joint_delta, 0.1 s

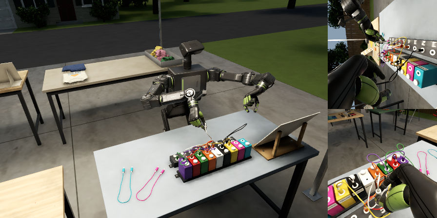R joints 86 38 -74 102 43 -84 118, 613 -127 188, 42 44 -79, 72 -69 0, 2, tips 15 34 124, 16 57 126, 7 45 64, -10 42 57, -22 42 52. L joints 96 31 -68 53 119 -73 -105, 663 148 274, 66 -27 -70, 38 93 0, 13, tips 15 -27 124, 16 -66 126, 7 -44 74, -10 -40 66, -21 -39 59. Torso joints 357. Base. Camera 1605 -650 935, -84 23 -49, 29 96 -4

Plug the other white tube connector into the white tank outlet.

R501483498472490495506499t501507499i501492498m500500500r500500500l500500500 L500500500499500499499501t500499500i500500500m500500500r500500500l500500500 B500500500
